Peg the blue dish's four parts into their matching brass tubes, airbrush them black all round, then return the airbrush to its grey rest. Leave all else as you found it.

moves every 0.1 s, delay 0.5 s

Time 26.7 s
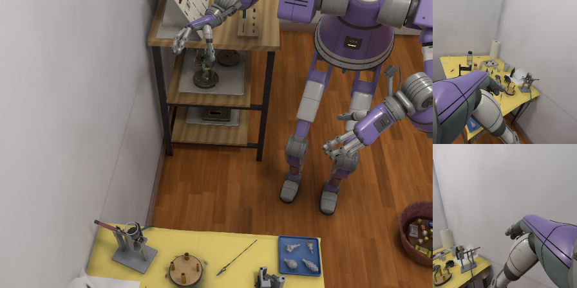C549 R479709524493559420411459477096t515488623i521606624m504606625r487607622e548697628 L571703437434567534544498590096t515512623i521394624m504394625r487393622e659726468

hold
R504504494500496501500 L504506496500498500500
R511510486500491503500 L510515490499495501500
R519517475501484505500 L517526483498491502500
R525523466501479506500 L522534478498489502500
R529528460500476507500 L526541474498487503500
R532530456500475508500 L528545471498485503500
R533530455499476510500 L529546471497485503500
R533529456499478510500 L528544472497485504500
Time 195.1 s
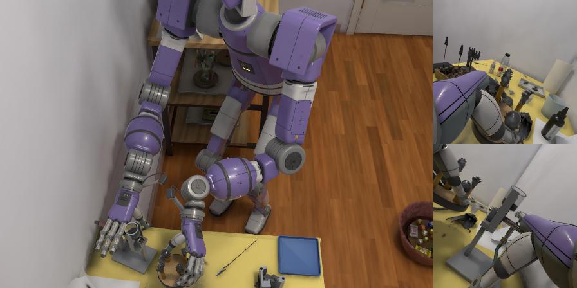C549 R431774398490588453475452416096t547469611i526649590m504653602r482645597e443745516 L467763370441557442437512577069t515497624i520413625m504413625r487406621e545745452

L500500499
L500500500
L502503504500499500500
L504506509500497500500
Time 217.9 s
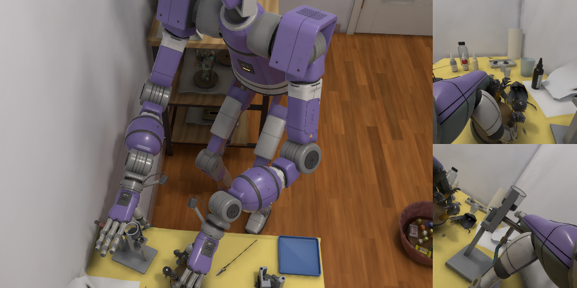C549 R431774398490587452475451416096t547469611i527648590m504653602r482645597e444746516 L470775374441579485498517599062t513491623i521415625m504414625r487403621e557746452

L499495497500498501500
L498495497
L498495497500498500500
L498495497500498500500t504463493
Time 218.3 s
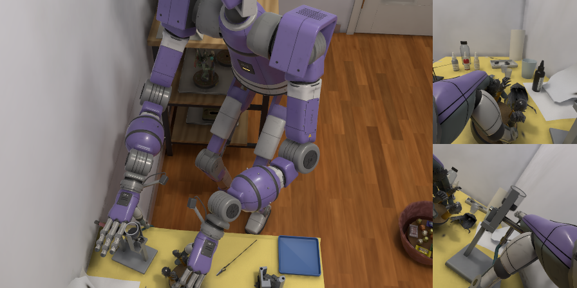C549 R431774398490587452475451416096t547469611i527648590m504653602r482645597e444746516 L470775373439578484495516599062t514491623i521415625m504414625r487403621e556747453

L499495497499498500500
L499495498499498500500
L500495499
L500496500500498500500
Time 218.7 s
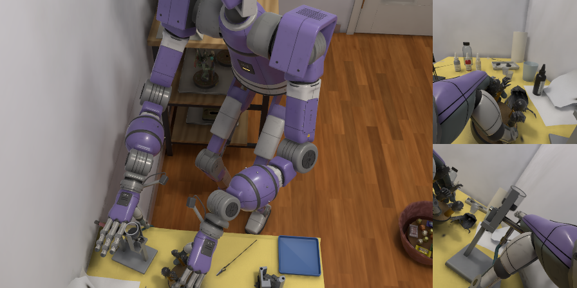C549 R431774398490587452475451416096t547469611i527648590m504653602r482645597e444746516 L469773373438576482492516598062t514491623i521415625m504414625r487403621e555747454

L501496500
L501496503499498499500
L503495505499498499500
L503495508499498499500
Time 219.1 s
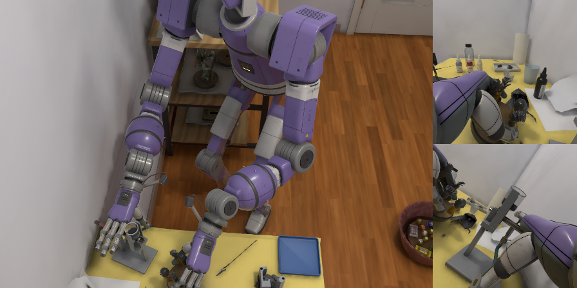C549 R431774398490587452475451416096t547469611i527648590m504653602r482645597e444746516 L469771372438576480489517598062t515491623i521415625m504414625r487403621e553747454

L504495508499498499500
L504494509499498499500e506503506
L505495509499498498500
L504495509
